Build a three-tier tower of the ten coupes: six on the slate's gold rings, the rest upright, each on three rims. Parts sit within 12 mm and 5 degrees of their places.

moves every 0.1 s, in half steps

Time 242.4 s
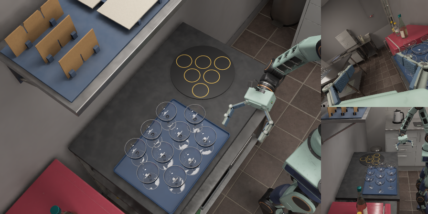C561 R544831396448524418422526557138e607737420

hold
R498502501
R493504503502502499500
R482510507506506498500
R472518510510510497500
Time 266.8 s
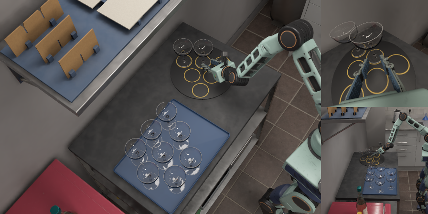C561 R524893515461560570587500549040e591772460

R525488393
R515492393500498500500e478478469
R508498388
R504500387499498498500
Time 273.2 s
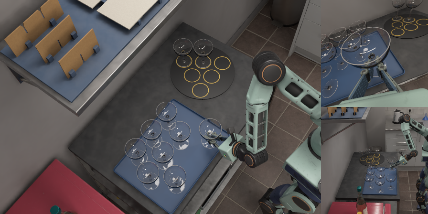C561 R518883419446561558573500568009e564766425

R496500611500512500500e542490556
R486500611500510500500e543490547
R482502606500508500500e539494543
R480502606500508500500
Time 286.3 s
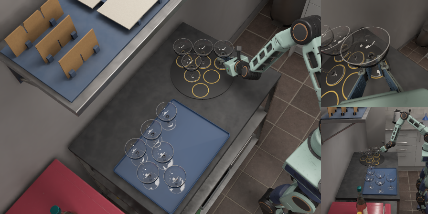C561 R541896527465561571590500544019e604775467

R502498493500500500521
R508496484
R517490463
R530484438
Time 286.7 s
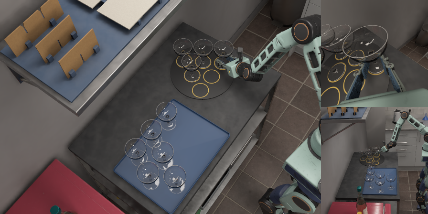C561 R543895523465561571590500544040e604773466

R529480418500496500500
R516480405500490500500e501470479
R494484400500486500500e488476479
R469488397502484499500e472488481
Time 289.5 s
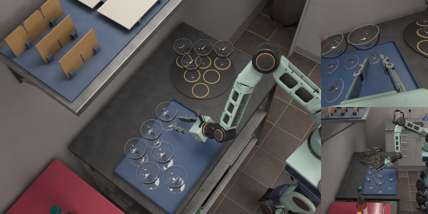C561 R484893440435559547559500581040e566779443

R437520527
R447516527500500500500
R462512523500500500479
R475508517
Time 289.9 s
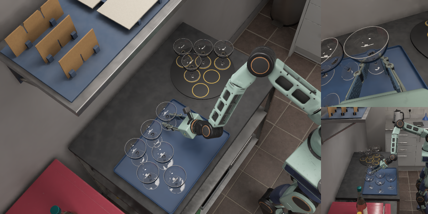C561 R473897445436560548559500580038e562785443

R485506510
hold
hold
R501500502500500500488
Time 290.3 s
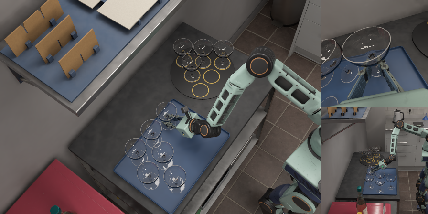C561 R472897446435560548559500581018e562786444

hold
hold
hold
hold
R500500500500500500497
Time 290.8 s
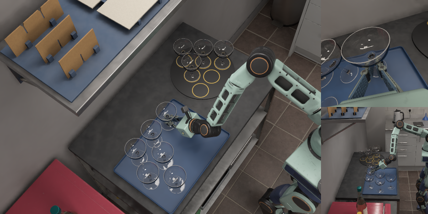C561 R472897446435560548559500581008e562786444

hold
hold
R500488500
R503476500
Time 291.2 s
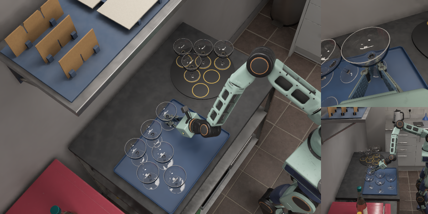C561 R472897446435560547559500581008e562785444

R512458508500506500500
R527450517500510500500e520452489
R547456534500512500500
R568470550500514500500
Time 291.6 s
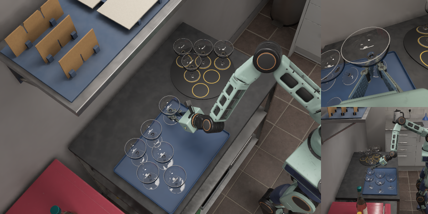C561 R478887450438560551564500577008e567776443

R580482559500514500500
R583490559500514500500
R584496561502514499500
R583498562502512499500
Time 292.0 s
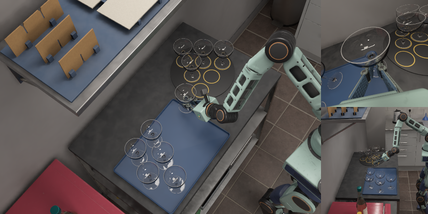C561 R496885463444560557572500570008e577769448

R584498563500514500500
R585500565500514500500
R579502567500512500500
R575504571500512500500
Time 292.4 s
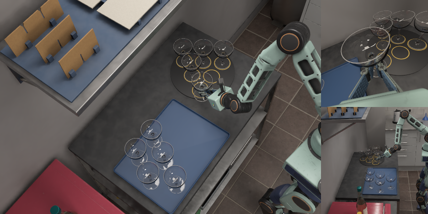C561 R514885477449560562578500563008e588766453

R567504577502514499500
R555506579502514499500
R537508572500512500500
R524510562500508500500
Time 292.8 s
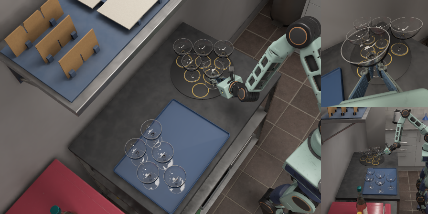C561 R527886494456560567583500555008e597766458

R512506541500506500500
R506504523
R502502512502502499500
hold
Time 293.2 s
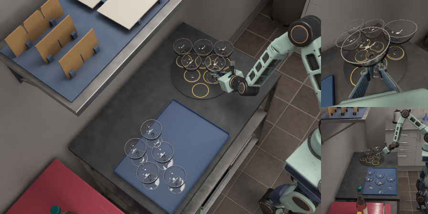C561 R529887501458560568585500553008e598767460

hold
hold
R499502506
R496508514
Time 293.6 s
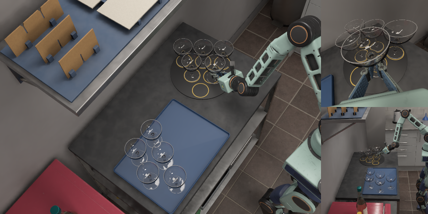C561 R528888501458560568585499553008e598768460

R492514522
R488520527
R490524523
R494524515
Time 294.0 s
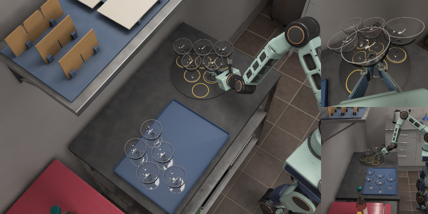C561 R526892506458560568585499553008e597772463

R498520507
R498516504
R500512503
R501506502
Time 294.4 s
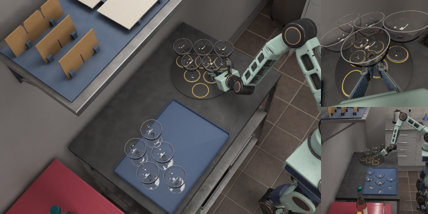C561 R526896508458560568585499553008e596776465

R500502500
hold
hold
R500502500500500500511
hold
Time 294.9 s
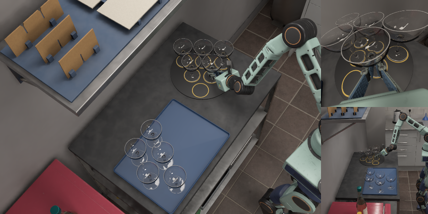C561 R526896508458560568585500553010e596777465

hold
hold
R503498495500500500521
R510496484
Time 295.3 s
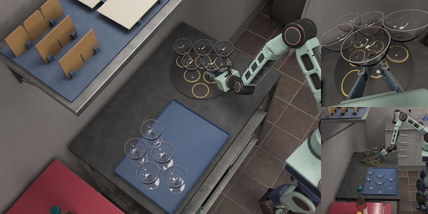C561 R526896507458560568585500553025e596776465

R521490465
R535484444e505474483
R540480425e498470478
R532482408500498500500
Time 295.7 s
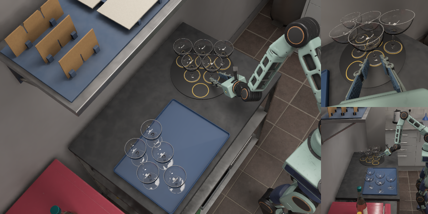C561 R533893496458560568585500553040e597772462

R514486399
R495492394499498498500
R479496391499496498500
R474500390500496500500
